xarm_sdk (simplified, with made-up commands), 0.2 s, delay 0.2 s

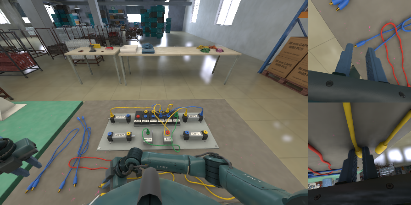R 248 210 16, -20 67 -71, -96 -29 0, 11. L 269 450 152, -1 0 -100, 77 -64 -1, 24. Base. Head -2 39. Camera 115 -3 586, 78 -2 -63, -3 -100 0
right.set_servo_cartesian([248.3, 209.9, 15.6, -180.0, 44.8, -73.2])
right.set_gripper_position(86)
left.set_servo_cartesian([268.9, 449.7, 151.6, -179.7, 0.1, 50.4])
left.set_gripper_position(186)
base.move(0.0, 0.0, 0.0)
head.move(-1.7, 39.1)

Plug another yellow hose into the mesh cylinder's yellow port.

right.set_servo_cartesian([250.8, 210.6, 60.0, -180.1, 44.6, -73.2])
right.set_gripper_position(3)
left.set_servo_cartesian([269.0, 450.0, 151.5, -179.7, 0.1, 50.4])
head.move(-1.6, 39.1)
